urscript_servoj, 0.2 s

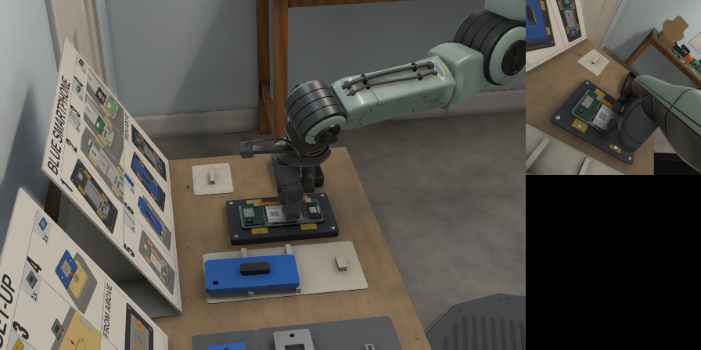R joints -44 23 71 -31 -107 110, 517 280 19, -1 8 -100, 31 -95 -8, 6, tips 22 38 128, 24 73 128, 8 53 89, -13 48 79. Torso joints 714. Base. Camera 336 1304 756, 18 -82 -54, -98 -20 -2
servoj([-0.7713, 0.3994, 1.2441, -0.5356, -1.8622, 1.9274])
rq_move(242)
set_thumb([0.022, 0.038, 0.128])
set_index([0.024, 0.073, 0.128])
set_middle([0.008, 0.053, 0.089])
set_ring([-0.013, 0.048, 0.079])
set_torso([0.714])
set_base([0.000, 0.000, 0.0000])

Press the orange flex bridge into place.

servoj([-0.7696, 0.3990, 1.2506, -0.5228, -1.8689, 1.9157])
rq_move(238)
set_index([0.023, 0.077, 0.134])
set_middle([0.008, 0.053, 0.090])
set_base([0.000, 0.000, 0.0003])
